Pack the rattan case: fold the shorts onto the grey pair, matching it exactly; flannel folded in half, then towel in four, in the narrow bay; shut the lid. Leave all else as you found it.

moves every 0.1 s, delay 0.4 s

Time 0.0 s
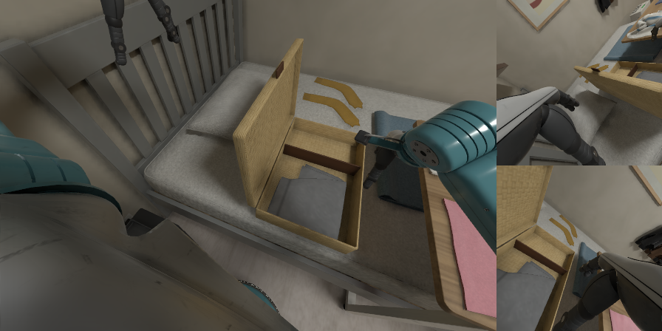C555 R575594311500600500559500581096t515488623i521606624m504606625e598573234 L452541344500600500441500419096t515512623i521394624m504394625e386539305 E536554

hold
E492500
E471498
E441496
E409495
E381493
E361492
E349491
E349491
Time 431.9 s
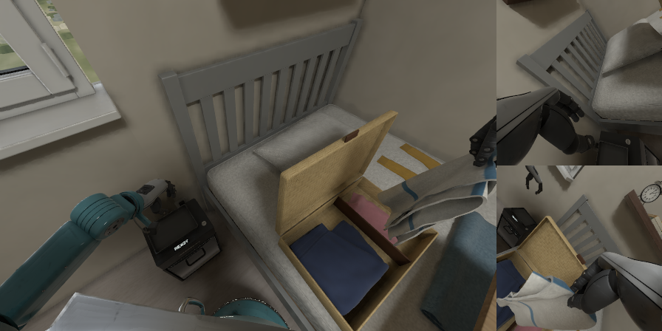C551 R611569307514599509437502578003t512529625i521546624m503549626e635542215 L436632318502599513486513402038t515480624i521427625m504426626e392599228 E508550

hold
hold
hold
hold
hold
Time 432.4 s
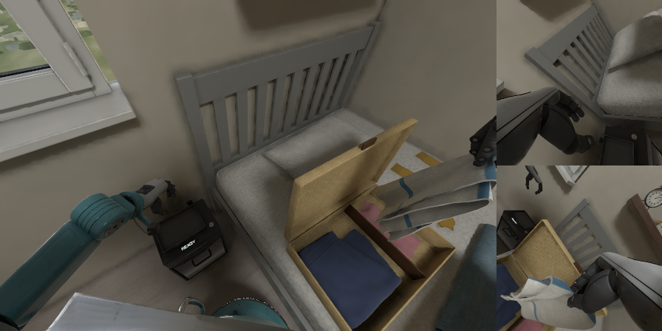C550 R611569307514598510437501578003t513529625i521546624m503549626e634542219 L436632318502599513486514402038t515480624i521427625m504426626e391599228 E508550

hold
hold
E487500
E462499
E428497
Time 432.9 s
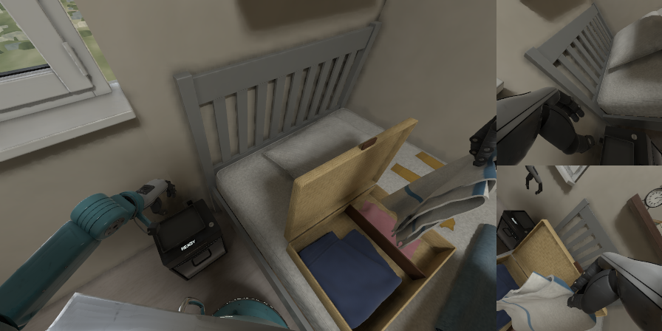C550 R611569307514598510437501578003t513529625i521546624m503549626e634542218 L436632318502599513486514402038t515480624i521427625m504426626e391599228 E508550

E396496
E373495
E363495
E369495
E388496
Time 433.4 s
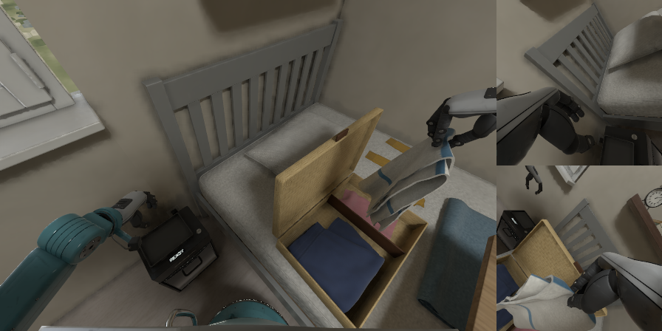C550 R595569326512598512424501565003t513529625i521546624m503549626e634542244 L420632305499599514504514401038t515480624i521427625m504426626e393599208 E497550

E419497
hold
hold
hold
hold
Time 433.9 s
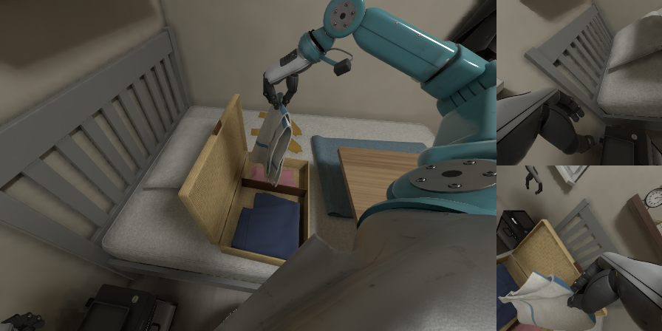C549 R512570364502598517400501502003t513529625i521546624m503549626e594543325 L390633238491599510565514426038t515480624i521427625m504426626e429600146 E458548

hold
hold
hold
hold
hold
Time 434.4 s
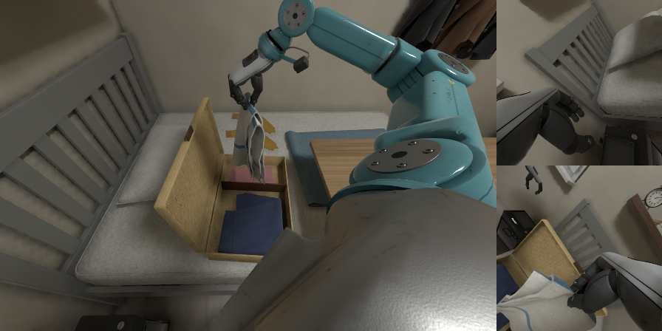C548 R497570365500598517400501491003t513529625i521547624m503549626e583543334 L389633226490599509573514433038t515480624i521427625m504426626e439600138 E452548

hold
hold
hold
hold
hold
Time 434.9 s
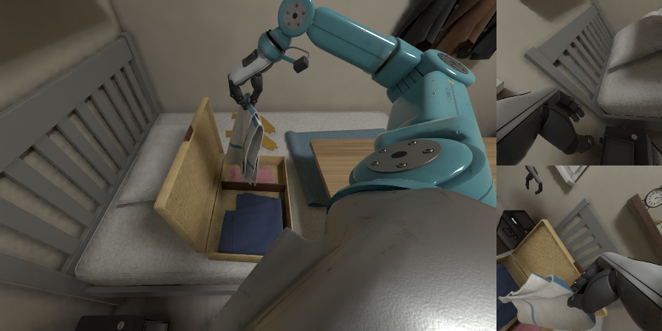C548 R497570365500598517400501491003t513529625i521547624m503549626e583543334 L389633226490599509573514433038t515480624i521427625m504426626e439600138 E452548

hold
hold
hold
hold
hold
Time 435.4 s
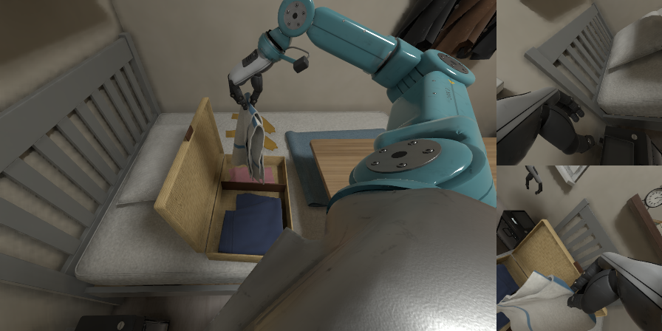C548 R497570365500598517400501491003t513529625i521547624m503549626e583543334 L389633226490599509573514433038t515480624i521427625m504426626e439600138 E452548

hold
hold
hold
hold
hold
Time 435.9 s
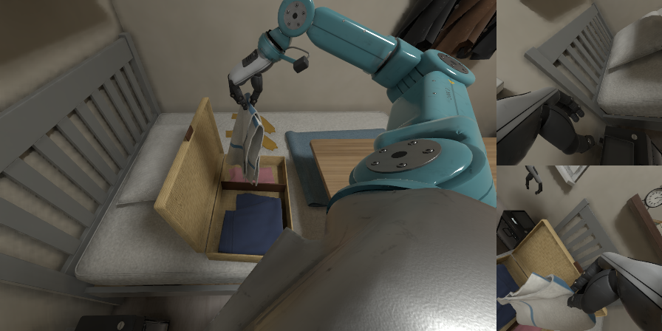C548 R497570365500598517400501491003t513529625i521547624m503549626e583543334 L389633226490599509573514433038t515480624i521427625m504426626e439600138 E452548

hold
hold
hold
hold
hold
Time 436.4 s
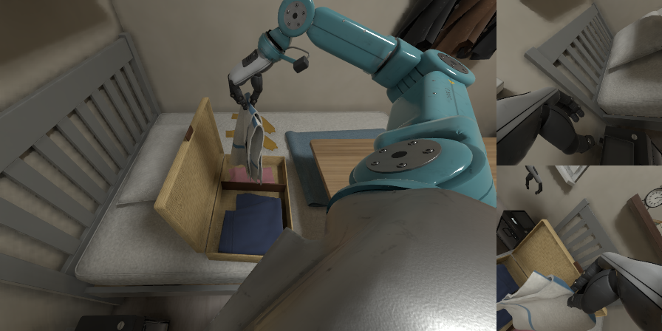C548 R497570365500598517400501491003t513529625i521547624m503549626e583543334 L389633226490599509573514433038t515480624i521427625m504426626e439600138 E452548

hold
hold
hold
hold
R503500502
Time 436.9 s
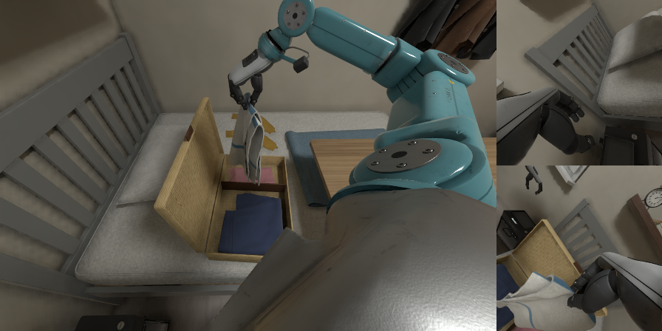C548 R497570365500598517400501491003t513529625i521547624m503549626e583543334 L389633226490599509573514433038t515480624i521427625m504426626e439600138 E452548

R506500505
R510499508500501499500
R513499510
R515499513500502499500
R518499515500502499500
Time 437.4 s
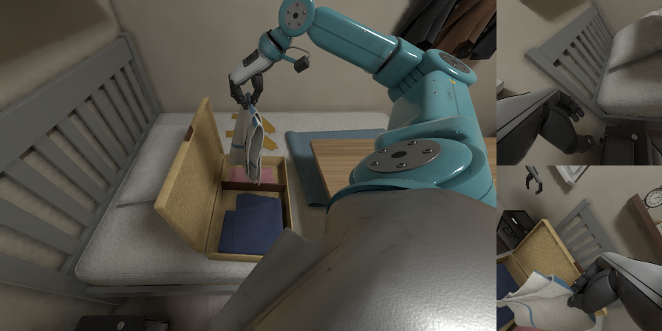C548 R498570365500598517400501491003t513529625i521547624m503549626e583542334 L389633226490599509573514433038t515480624i521427625m504426626e439600138 E452548

R519499516499501499500
R519500516499501498500
R518500515500502498500
R518499515
R519499515500502499500
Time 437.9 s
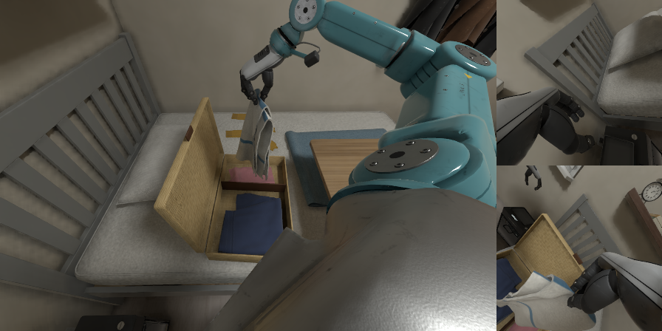C548 R505569372502599517400503494003t512529625i521547624m503549626e586539332 L389633226490599509573514433038t515480624i521427625m504426626e439600138 E452548

R519499516
R519499516500502498500
R519499516500502498500
R519499515500502498500
R518499515
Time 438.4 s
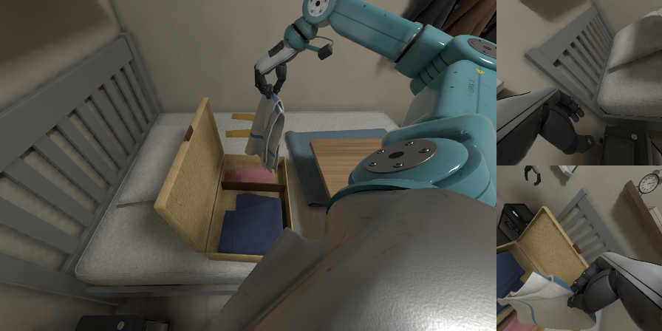C548 R515569380504599516400505497003t512529625i521547624m503549626e588536330 L389633226490599509573514433038t515480624i521427625m504426626e439600138 E452548

R518499515499501499500
R518499516499502499500
R519500516500502498500
R519500515500502498500
R519499516500502498500
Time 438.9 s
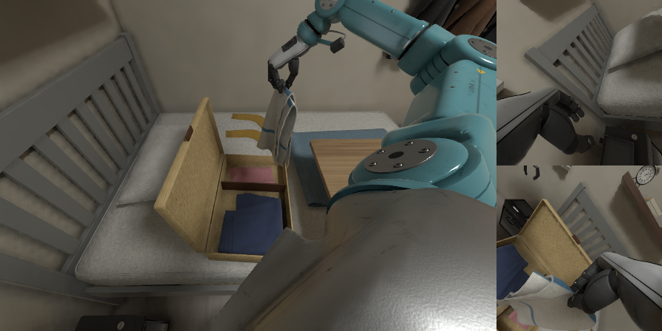C548 R525569388507599515400507499003t512529625i521546624m503549626e588536330 L389633226490599509573514433038t515480624i521427625m504426626e439600138 E452548

R518499516
R518499516500502498500
R519499515
R519499515500502498500
R519500515
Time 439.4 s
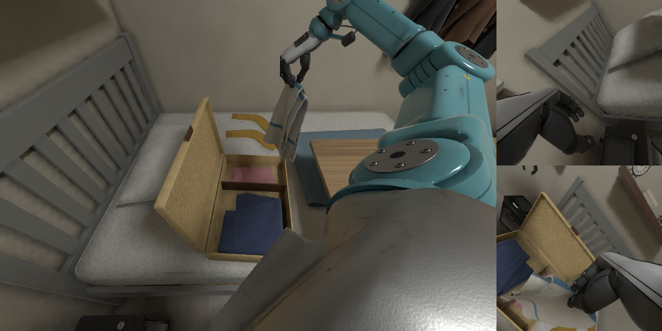C548 R535569396509599514400509503003t512529625i521546624m503549626e586539332 L389633226490599509573514433038t515480624i521427625m504426626e439600138 E452548

R518499516500502498500
R518499516500502498500
R516499514500502498500
R514500512
R511499509500501498500
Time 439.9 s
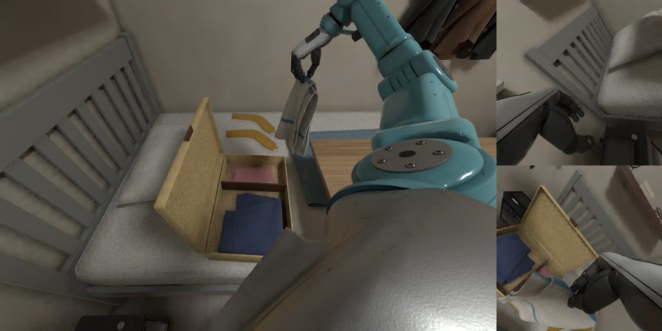C548 R545569405511598513401511506003t512529625i521546624m503549626e580544337 L389633226490599509573514433038t515480624i521427625m504426626e439600138 E452548

R508499506
hold
R501500501
hold
hold
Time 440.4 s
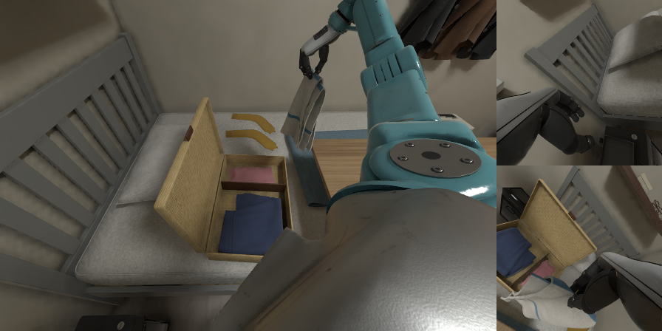C548 R552568411513598512401512508003t512529625i521546624m503549626e571544341 L389633226490599509573514433038t515480624i521427625m504426626e439600138 E452548

hold
hold
hold
hold
hold
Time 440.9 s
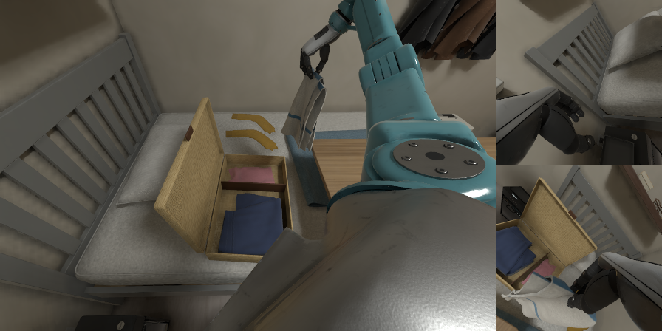C548 R553568411514598513401513508003t512529625i521546624m503549626e570543342 L389633226490599509573514433038t515480624i521427625m504426626e439600138 E452548

hold
hold
hold
hold
hold
